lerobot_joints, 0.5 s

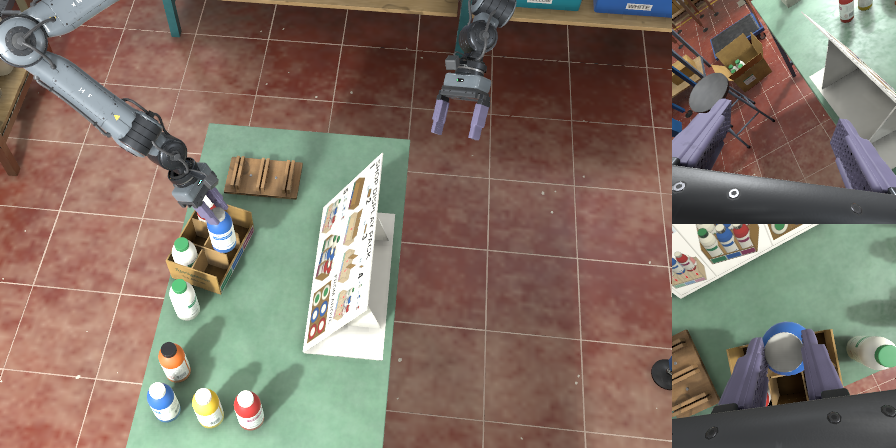R joints 61 82 -109 118 -21 -16 -111, 352 -337 262, 33 28 -90, 64 -77 0, 33. L joints 36 69 -60 119 -21 -13 -147, 511 189 423, 60 -58 -55, -80 -37 -48, 94. Torso joints 723. Base. Camera 1425 -556 1857, -48 24 -84, 46 89 -2
{"right_j1.pos": 61.4, "right_j2.pos": 82.1, "right_j3.pos": -108.9, "right_j4.pos": 118.5, "right_j5.pos": -21.5, "right_j6.pos": -16.4, "right_j7.pos": -111.2, "right_grip.pos": 36, "left_j1.pos": 36.2, "left_j2.pos": 68.8, "left_j3.pos": -59.6, "left_j4.pos": 119.0, "left_j5.pos": -20.9, "left_j6.pos": -12.8, "left_j7.pos": -147.1, "left_grip.pos": 100, "t1.pos": 722.7, "forward.pos": 0.0, "left.pos": 0.0, "turn_left.pos": 0.0}

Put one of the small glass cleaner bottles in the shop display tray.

{"right_j1.pos": 62.8, "right_j2.pos": 87.9, "right_j3.pos": -107.2, "right_j4.pos": 118.1, "right_j5.pos": -29.5, "right_j6.pos": -3.0, "right_j7.pos": -132.4, "right_grip.pos": 0, "left_j1.pos": 36.3, "left_j2.pos": 68.7, "left_j3.pos": -59.6, "left_j4.pos": 119.0, "left_j5.pos": -21.0, "left_j6.pos": -12.8, "left_j7.pos": -147.1, "left_grip.pos": 100, "t1.pos": 722.8, "forward.pos": -0.1, "left.pos": 0.1, "turn_left.pos": 0.0}
